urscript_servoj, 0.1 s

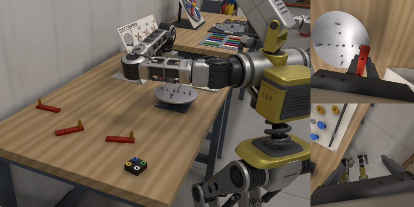R joints 112 51 -95 116 -72 95 -115, 378 -189 162, 0 0 -100, 0 -100 0, 110. L joints 82 55 -69 109 -90 105 -2, 420 249 115, 0 1 -100, 82 58 1, 24. Torso joints 333. Base. Camera -810 827 662, 81 -36 -45, -38 -92 5
servoj([1.9571, 0.8861, -1.6644, 2.0167, -1.2614, 1.6528, -2.0095]) # right
rq_move(0) # right
servoj([1.4342, 0.9638, -1.2060, 1.8942, -1.5742, 1.8400, -0.0420]) # left
rq_move(200) # left
set_torso([0.333])
set_base([0.000, 0.000, 0.0000])

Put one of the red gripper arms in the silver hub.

servoj([1.9555, 0.8876, -1.6653, 2.0181, -1.2635, 1.6503, -2.0099]) # right
servoj([1.5028, 0.8511, -1.2850, 1.9487, -1.5292, 1.8051, 0.2526]) # left
rq_move(255) # left
set_base([0.000, 0.000, 0.0001])
